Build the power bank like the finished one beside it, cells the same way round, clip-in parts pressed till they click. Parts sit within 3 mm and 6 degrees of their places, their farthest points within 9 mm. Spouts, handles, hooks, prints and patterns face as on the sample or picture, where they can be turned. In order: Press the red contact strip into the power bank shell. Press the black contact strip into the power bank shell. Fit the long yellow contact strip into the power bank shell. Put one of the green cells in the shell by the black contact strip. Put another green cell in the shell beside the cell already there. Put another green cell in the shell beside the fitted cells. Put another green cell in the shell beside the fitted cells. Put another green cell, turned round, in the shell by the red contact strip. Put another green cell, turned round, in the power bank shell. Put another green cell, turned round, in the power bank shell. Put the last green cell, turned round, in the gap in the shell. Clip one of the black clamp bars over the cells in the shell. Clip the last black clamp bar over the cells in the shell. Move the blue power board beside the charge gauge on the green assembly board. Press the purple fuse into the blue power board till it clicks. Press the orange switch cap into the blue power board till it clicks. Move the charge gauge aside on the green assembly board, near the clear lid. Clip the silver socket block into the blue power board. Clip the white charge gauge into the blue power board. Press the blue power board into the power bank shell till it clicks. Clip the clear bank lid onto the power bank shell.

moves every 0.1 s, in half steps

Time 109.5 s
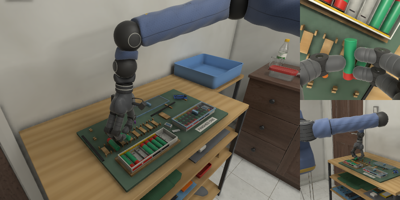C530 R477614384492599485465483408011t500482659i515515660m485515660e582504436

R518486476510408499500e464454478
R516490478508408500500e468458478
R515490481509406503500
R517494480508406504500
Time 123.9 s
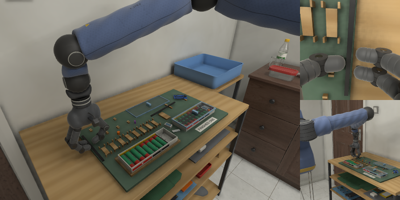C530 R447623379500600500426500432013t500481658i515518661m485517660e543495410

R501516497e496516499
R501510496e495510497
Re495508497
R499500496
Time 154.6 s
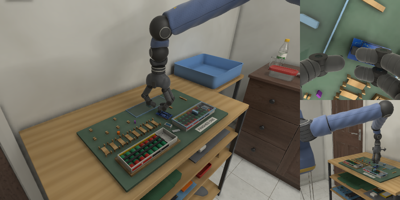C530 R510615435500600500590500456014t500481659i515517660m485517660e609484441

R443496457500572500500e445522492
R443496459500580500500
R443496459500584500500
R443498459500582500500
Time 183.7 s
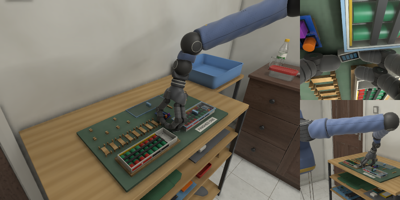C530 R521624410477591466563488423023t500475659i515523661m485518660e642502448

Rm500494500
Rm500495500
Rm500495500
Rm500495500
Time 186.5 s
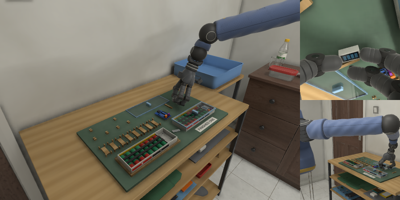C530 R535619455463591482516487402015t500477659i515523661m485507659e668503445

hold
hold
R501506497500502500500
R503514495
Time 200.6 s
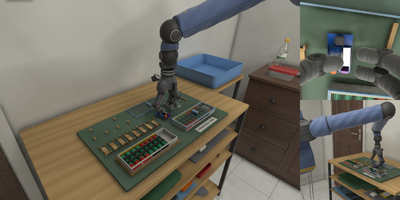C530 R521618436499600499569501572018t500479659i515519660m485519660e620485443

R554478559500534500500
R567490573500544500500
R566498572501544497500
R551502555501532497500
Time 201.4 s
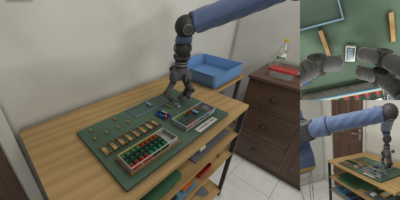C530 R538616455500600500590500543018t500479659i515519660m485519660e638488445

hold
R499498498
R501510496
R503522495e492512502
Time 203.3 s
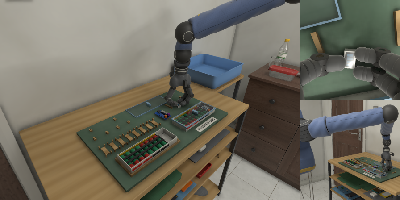C530 R539623455500600500590500543011t500483659i515516660m485516660e637490446

Rt500504498
Rt500505498i500497499m500497499
Rt500505497i500496498m500496498
Rt500506497
hold
R499496496
R499492496t500507496i500494498m500495498
R499484496500504500500
R499472496500508500500t500508495i500494497m500494497
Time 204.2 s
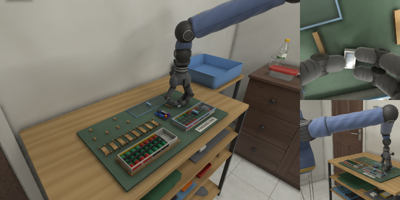C530 R539622455500600500591500542010t500483659i515516661m485516660e637490446

R493468490500524500500
R483470480500546500500t500509494i500493496m500493496
R477478474500564500500
R476486470499576498500e480510502
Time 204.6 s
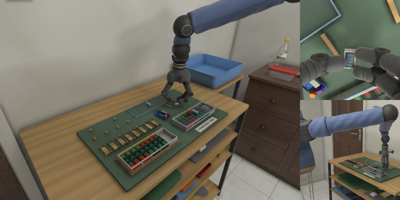C530 R535616451499600500600501507010t500483659i515516660m485516660e637490446

R477490472499582498500e475510501
R477492474502584499500e480514502
R480494475502584499500e487522504
R482496474500584500500e487522504
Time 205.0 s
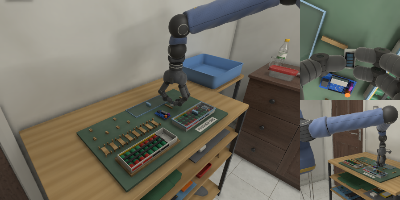C530 R531616446500600500586500449010t500483659i515516660m485516660e633492446

R482496476500586500500e484520503
R480496477500586500500e486516502
R480496475500586500500
R480496475502584499500e480518502
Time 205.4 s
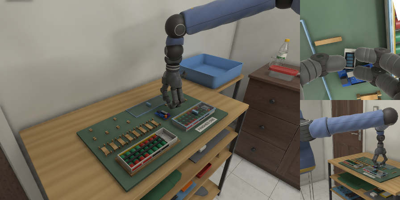C530 R527615442500600500541500409010t500483659i515516660m485516660e630495446

R482498476502584499500e476490497
R480498477500584500500e474486496
R480496475500586500500e479500498
R477498472500584500500e475514499
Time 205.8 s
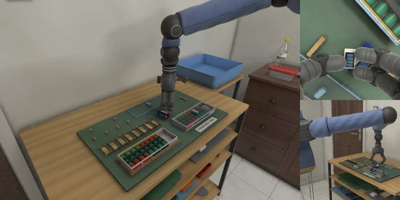C530 R522616437500600500481500402010t500483659i515516660m485516660e624494446

R477500472502580499500e467494496
R474500470502576499500e465490494
R477502472500562500500e470504497
R485510478500542500500e479520500
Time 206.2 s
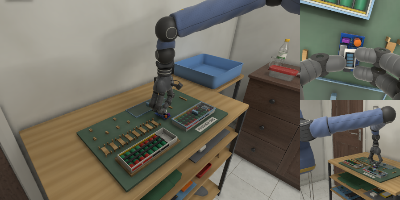C530 R517617431501600501437501423010t500483659i515516660m485516660e618493445

R492510488500524500500e485516500
R496504493
R499498496
hold
hold
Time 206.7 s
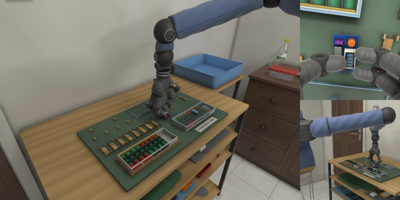C530 R517618431501600500431501427010t500483659i515516660m485516660e616494445

R497504499
R498510501499500503500
R498512501
R500508500
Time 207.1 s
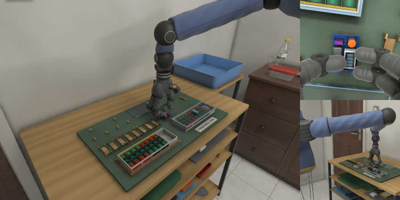C530 R516620431500600500431500427010t500483659i515516660m485516660e617496445

hold
R499498496
hold
hold
Rt500516491i500488494m500488494
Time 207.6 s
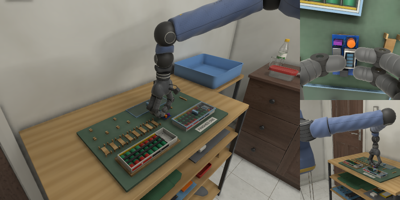C530 R516621431500600500431500427010t500483659i515516660m485516660e617496445

Rt500522485i500482490m500482490
R499500498
R499504498t500523484
R501506497i500481490
R501508497m500481490
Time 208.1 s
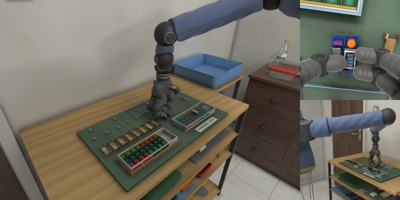C530 R516621431499600500432500427010t500483659i515516660m485516660e617496445

R501512497
R501516497
R501520497
R499522498
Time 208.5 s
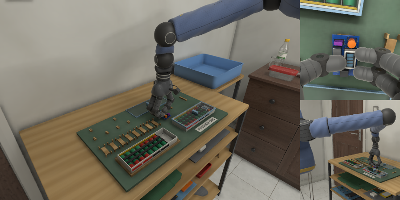C530 R516621431499600500432500427010t500483659i515516660m485516660e616497445

R501526497
R501528497
R501530497
R501528497499502498500
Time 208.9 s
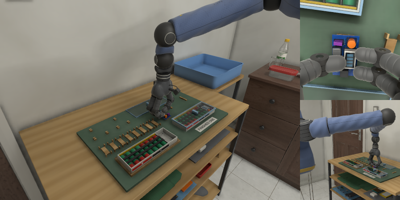C530 R516621431499600500431500427011t500483658i515516660m485516660e616497445

R501528497
hold
Rt500521487i500482491m500482491
R501522497t500518489i500485492m500485492
R501516497t500516491i500487494m500487494
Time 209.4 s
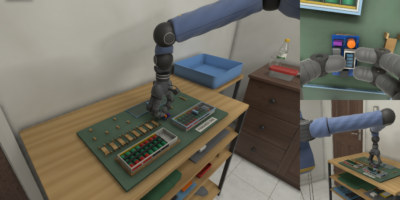C530 R516621431500600500431500428011t500482658i515516660m485516660e615497445

R503508497t500515493i500488495m500488495
R503502497t500514493i500489495m500489495
R503500497t500513493i500490495m500490495
R501498497t500512494m500490496
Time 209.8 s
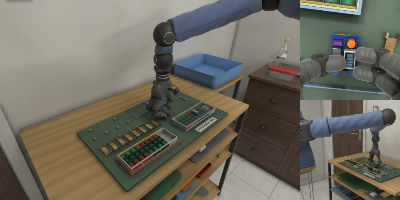C530 R516621431500600500431500428010t500483659i515516660m485516660e616497445

R501494497i500491496m500491496
R501488496t500511494
R502474493e504486499
R501462483e506482498
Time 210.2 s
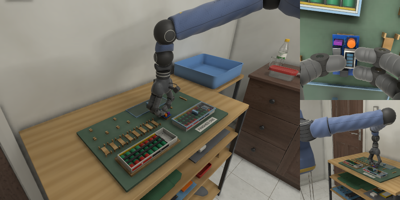C530 R516618431500600500431500428010t500483659i515515660m485516660e616495445

R501458449496502501500e503482497
R502464411492504500500
R502474386490504501500
R504486377490506501500
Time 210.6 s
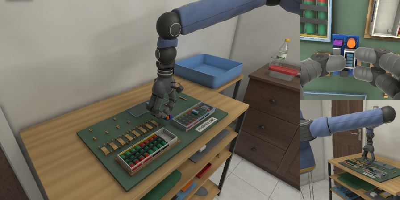C530 R517611412499600495429496430010t500483659i515515660m485516660e617492445

R504496377488506502500e490512501
R502500386490504503500
R502504413492502502500
R502506441
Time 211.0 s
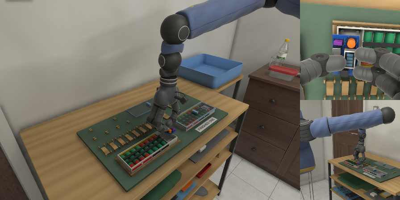C530 R518612392497599490427491432010t500483659i515515660m485516660e613494444

R501502470
Rm500492496
hold
Ri500492496
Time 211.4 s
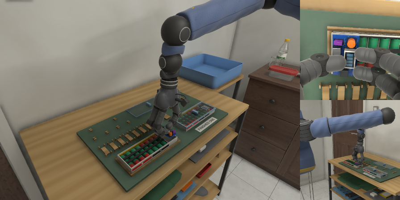C530 R518612390497599489427490432010t500483659i515515660m485516660e613495444

R499502496
R499512496499500498500
R499522496501500497500
R498516501
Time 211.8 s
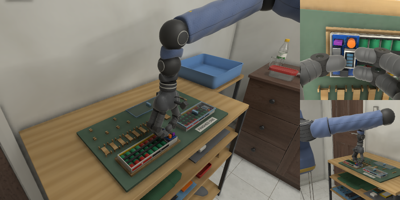C530 R517616390498599489427491432010t500483659i515516660m485516660e611497444

R499506504
R499500504504502499500
R500500500506500498500
R499500496506500498500
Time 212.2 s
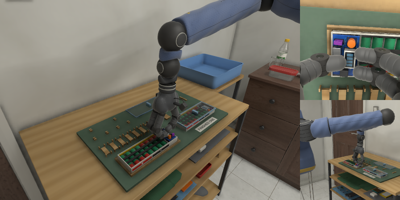C530 R517616391499600492427494432010t500483660i515515660m485515660e609497444

R501502496506500498500
R501504496506500498500
R501504496506500498500
R501504496506500498500
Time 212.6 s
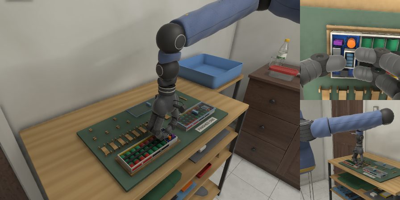C530 R517618390500600495427497432010t500483660i515515660m485515660e606497443

R501502496506500498500
R499502496506500498500
R498502494506500498500e481490493
R498502494506500498500e479484492
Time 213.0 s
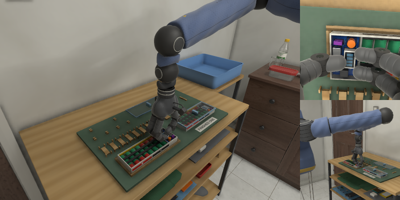C530 R517619390501600499427500432010t500483660i515515660m485515660e603495442

R499502496506500498500e481482491
R501500497e490488495
hold
hold
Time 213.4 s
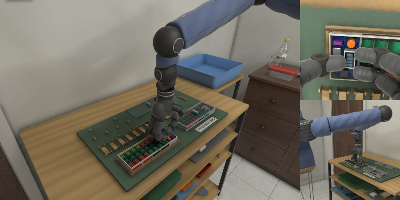C530 R517619390502600501427502432010t500483660i515515660m485515660e600492441

hold
Rt500508495i500494498m500494498
Rt500503498i500498499m500498499
Rt500499500i500501500m500501500
Rt500498500i500502500m500502500
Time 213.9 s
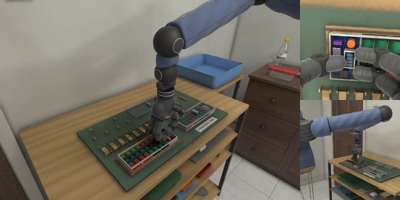C530 R517619390502600501427502432010t500483660i515515660m485515660e600492441

Rt500497500i500503500m500503500
hold
Ri500503501m500503501
R499494496
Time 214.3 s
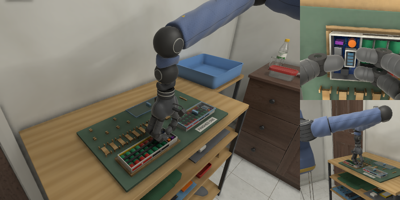C530 R517619390502600501427502432015t500480660i515517660m485517659e600492441

R499490496502498499500m500502501
R499486496503492501500m500501500
R499486496504480505500i500500499m500499500
R501488496507460510500t500501500
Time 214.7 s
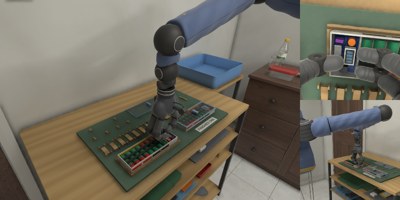C530 R517617390500600503431502427017t500479660i515519660m485519660e601491441

R499490496509442514500t500501499i500499500
R496494495508428519500e548500512
R497496497507422523500
R499496496505420524500
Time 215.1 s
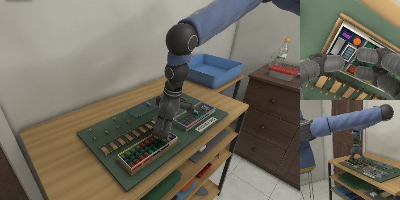C530 R516616389486599505473501404015t500480659i515518660m485518660e609490443

R501498497501420523500e599530522
R499498498497422524500
R497498499494424523500
R496498499490424522500e591538511
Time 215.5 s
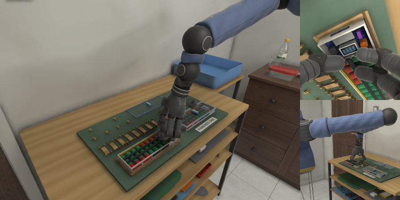C530 R515616389471595492529501404015t500480659i515518660m485518660e628497447

R494500500488424521500
R494498500485424519500
R493498498484428517500e528520504
R493500498485442513500
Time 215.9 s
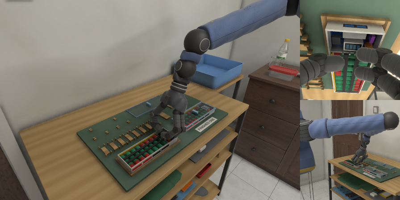C530 R514616388470589467574500432015t500480659i515518660m485518660e637501448

R493504498490462507500
R497506497495480504500
R499506498
R501504497
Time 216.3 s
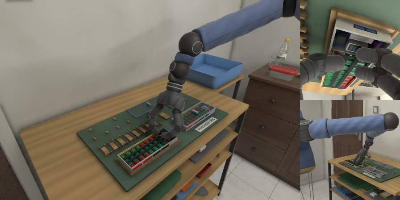C530 R513617388474587457585500448015t500480659i515518660m485518660e636503448

R499506498500500500500
R499510498
R500512500i500501501
R500514500i500501502
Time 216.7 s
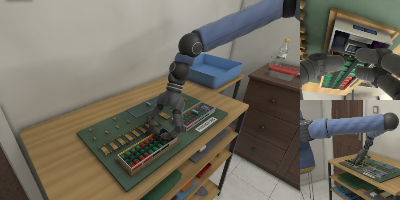C530 R513618388474586457585500448014t500480659i515517658m485518660e635503448

R500518500
R500522500i500502504
R500528500i500502505
R500530500
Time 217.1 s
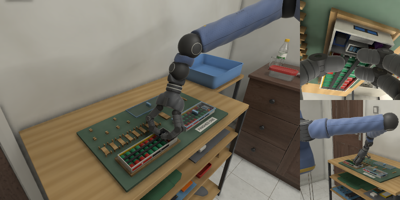C530 R513619388474587458585500448014t500481657i515519657m485518660e634503448

R503534501i500501507
R503536501t500501501i500502504m500498499
Rt500504499i500499502m500495498
Rt500507497i500496501m500493496
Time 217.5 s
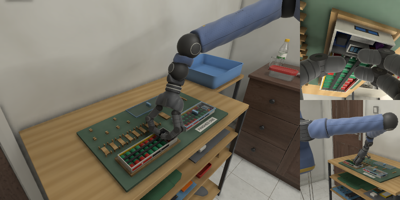C530 R513619388475587458585499448013t500482656i515520656m485517660e633503448

hold
Rt500503500
R502524499m500499500
R502514499t500499502i500499506m500501501
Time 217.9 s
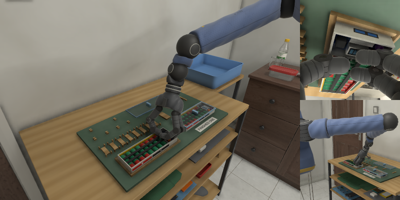C530 R513620388476587458585498447003t500489654i515517652m485511656e633504448

R501506497t500497503i500500507m500503502e517508501
R501498497t500496503m500504502e517500501
R501490497t500493504i500499504m500506503
R501486496i500501504
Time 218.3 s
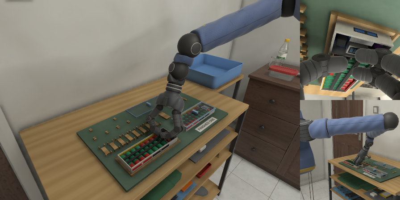C530 R513618389475587458585499447008t500484657i515516657m485515659e635502448

R501482496i500503505
R499478496i500502503
R498474501t500499500i500501501
R498472507500498500500
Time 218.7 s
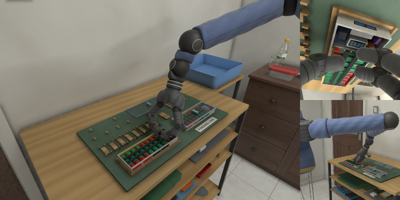C530 R513615389474587457585500448015t500481659i515518661m485518660e636501448

R493476531504490499500i500500499
R486486561509478495500
R479494582513464494500e427454489
R477496587517454493500e407440483
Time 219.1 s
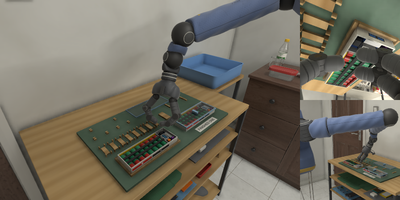C530 R511612400482589458592500461015t500480659i515518660m485518660e629495446

R476496585521448493500
R479496582525444494500
R481496579526442496500e401460472
R482494577527440500500e417474476
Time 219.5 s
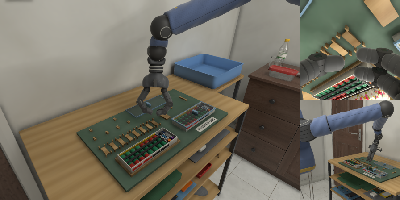C530 R507611418499595469600501499015t500480659i515518660m485518660e609483441

R484498576526440502500e436492482
R484498576526440504500e447496485
R485500578525442507500e466506492
R484498583524444509500e478510496
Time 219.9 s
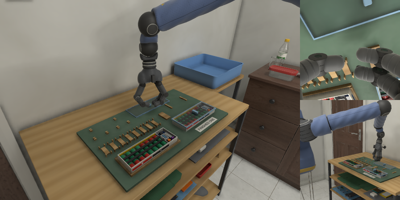C530 R504611435505599486592501540015t500480659i515518660m485518660e600481438

R484502584519450509500e487512500
R484504583518458509500e495524506
R487512567513470508500e499532509
R493520544508482506500e498530507
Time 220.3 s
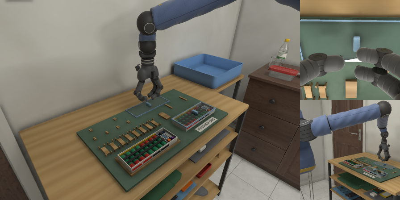C530 R500613452501600498576501566015t500480659i515518660m485518660e599485439

R494516521505490503500e495520504
R497506505
hold
hold
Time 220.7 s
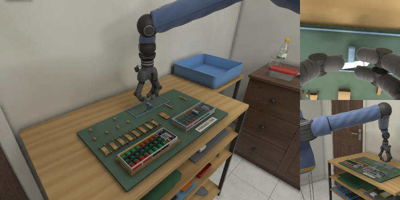C530 R499615455500600499572500569015t500480659i515518660m485518660e599486439

R506510498
R508522500
R508526498
R501520497
